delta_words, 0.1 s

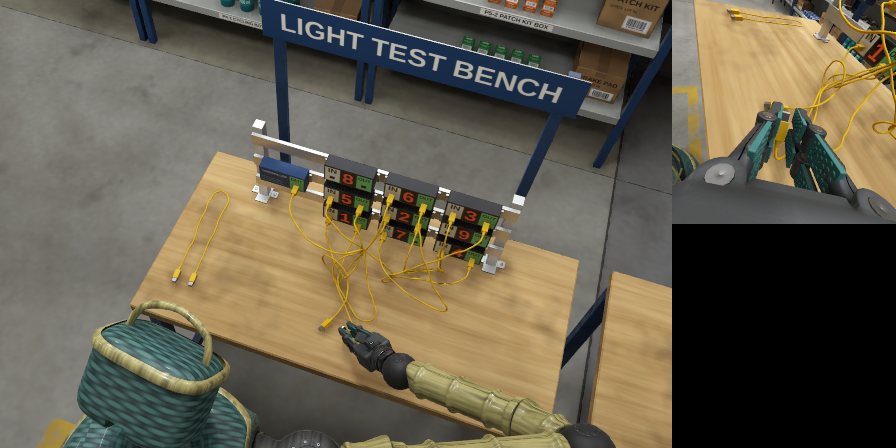R 90 1688 732, -49 57 66, 79 -2 61, 16. Base. Camera 2591, 3 84 54, 100 -3 0

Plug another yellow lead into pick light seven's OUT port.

R right 6 down 2 near 1 tipaway 3 cw 10 tipleft 1 close 1
